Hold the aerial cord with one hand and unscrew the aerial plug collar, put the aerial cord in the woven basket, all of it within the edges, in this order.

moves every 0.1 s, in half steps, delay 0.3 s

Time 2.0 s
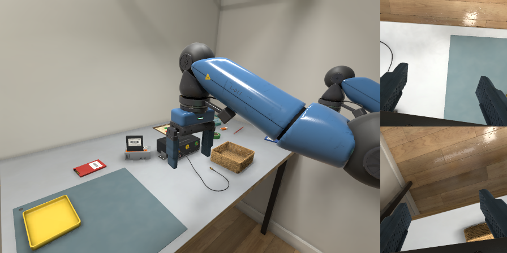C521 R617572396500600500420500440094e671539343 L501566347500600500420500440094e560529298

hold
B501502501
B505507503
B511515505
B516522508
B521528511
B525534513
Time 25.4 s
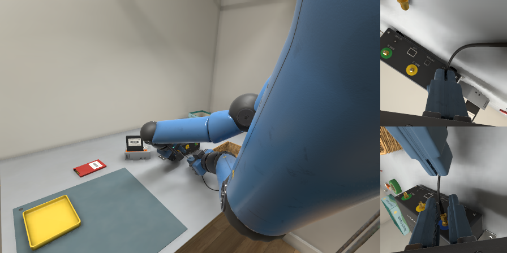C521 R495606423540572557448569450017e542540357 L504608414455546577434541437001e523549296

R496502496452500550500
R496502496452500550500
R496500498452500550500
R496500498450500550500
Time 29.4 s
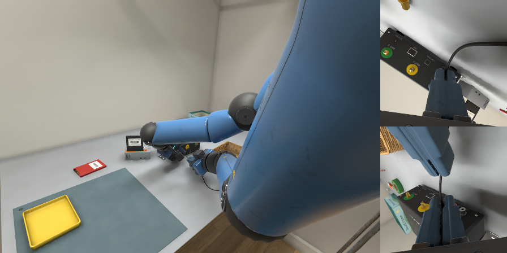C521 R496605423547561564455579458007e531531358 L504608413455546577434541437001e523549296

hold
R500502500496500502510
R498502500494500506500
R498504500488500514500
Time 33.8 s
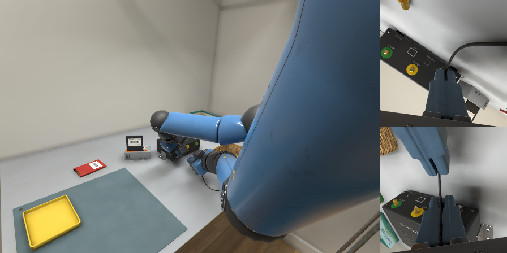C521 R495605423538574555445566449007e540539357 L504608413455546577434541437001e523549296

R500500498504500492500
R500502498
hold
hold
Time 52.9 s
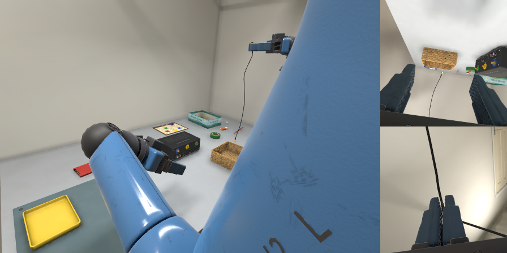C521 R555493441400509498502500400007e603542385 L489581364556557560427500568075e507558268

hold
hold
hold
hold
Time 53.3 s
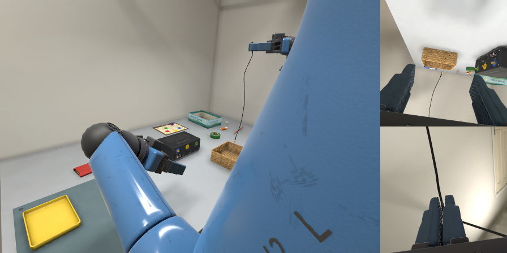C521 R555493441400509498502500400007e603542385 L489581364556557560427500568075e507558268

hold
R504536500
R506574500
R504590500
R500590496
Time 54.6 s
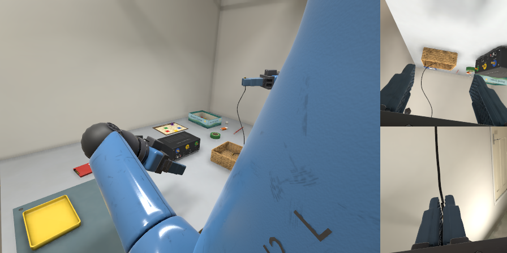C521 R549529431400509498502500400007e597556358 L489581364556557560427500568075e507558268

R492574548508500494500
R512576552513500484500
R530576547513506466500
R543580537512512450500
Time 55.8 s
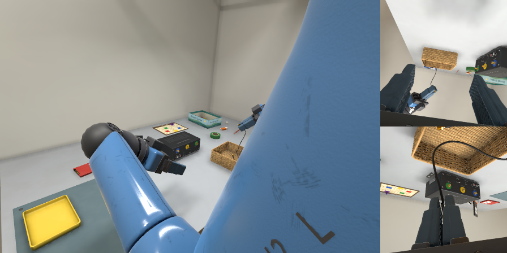C521 R560582436439576523486518403007e593559344 L489581364556557560427500568075e507558268

R469576469491504470500
R463574479493502476500
R464562491493502482500
R470548501494502488500
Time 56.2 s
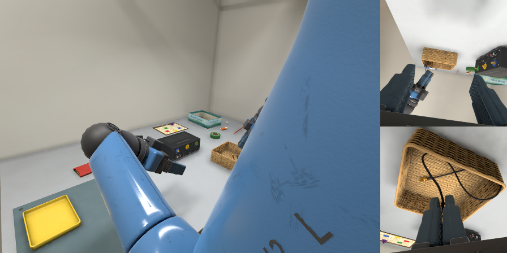C521 R558599426470593521484517403007e592560337 L489581364556557560427500568075e507558268

R484526503496500494500
hold
R500500498
hold
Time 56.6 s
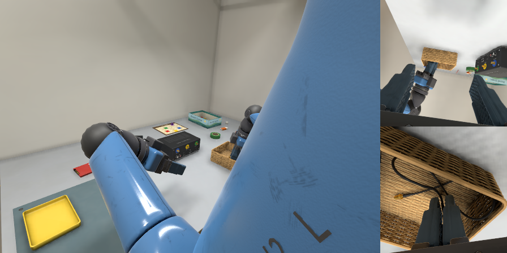C521 R550612425483597517485514402007e589559341 L489581364556557560427500568075e507558268

hold
hold
hold
R500498500
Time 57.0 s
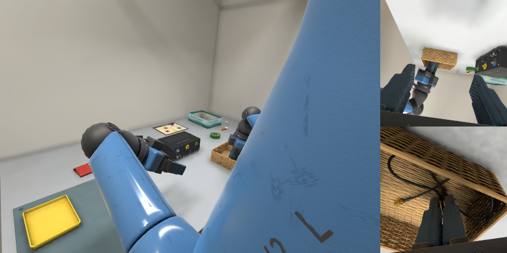C521 R550612425483597516485514402007e589559341 L489581364556557560427500568075e507558268

R500498500500500500513
hold
hold
hold
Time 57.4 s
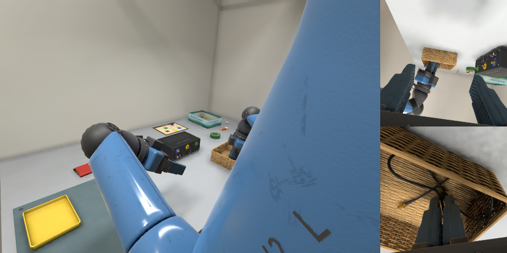C521 R550612425483597516485514402007e589559341 L489581364556557560427500568075e507558268

R500496500
R502472498
R504442496502500500500
R504428494506500502500
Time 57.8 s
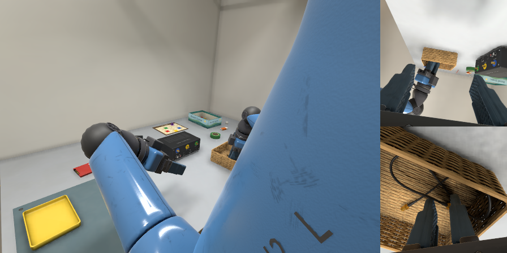C521 R550612425483597516485514402020e589559341 L489581364556557560427500568075e507558268

R502428492512500504500
R502428490518500507500
R504428490522500509500
R504430488524500511500
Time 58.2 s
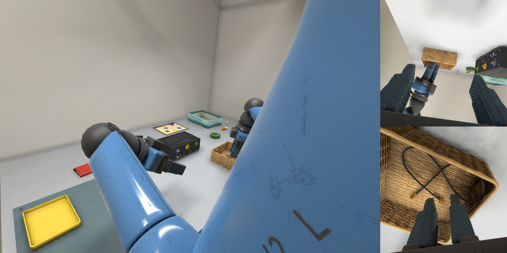C521 R551599424481596520485517403020e590560338 L489581364556557560427500568075e507558268

R502434488526500511500
R502458492518500507500
R500486498
hold
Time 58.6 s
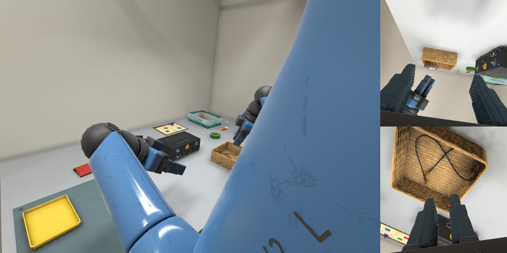C521 R552583421475590536483532407020e594560330 L489581364556557560427500568075e507558268

R500500502
hold
hold
hold
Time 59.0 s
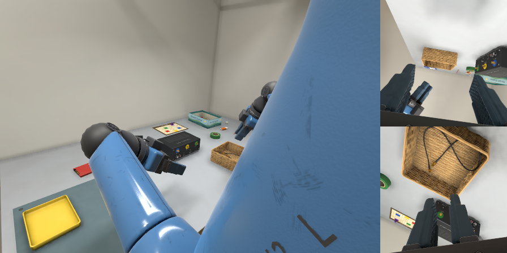C521 R552580421474588540483537409020e594560328 L489581364556557560427500568075e507558268

hold
hold
hold
hold
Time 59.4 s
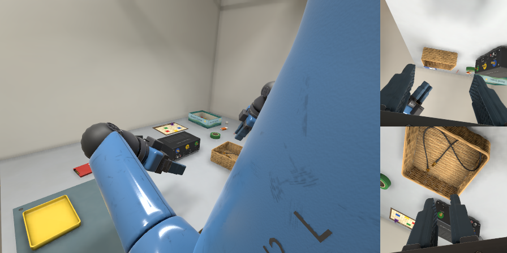C521 R552580421473588540483537409020e594560328 L489581364556557560427500568075e507558268

hold
hold
hold
hold
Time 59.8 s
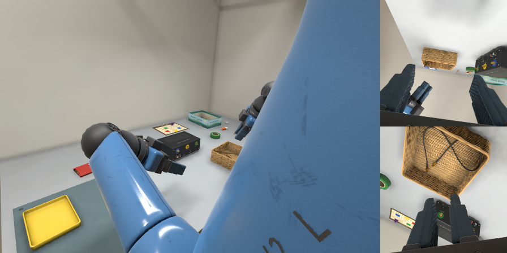C521 R552580421473588540483537409020e594560328 L489581364556557560427500568075e507558268

hold
hold
hold
hold
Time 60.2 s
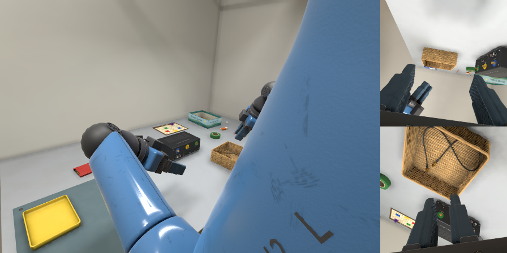C521 R552580421473588540483537409020e594560328 L489581364556557560427500568075e507558268

hold
hold
hold
hold
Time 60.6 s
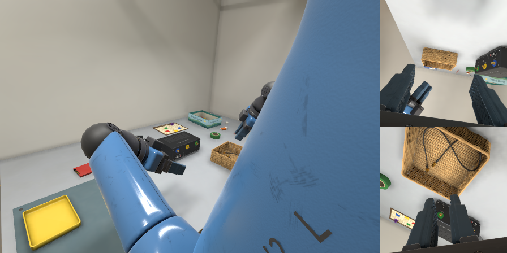C521 R552580421473588540483537409020e594560328 L489581364556557560427500568075e507558268

done
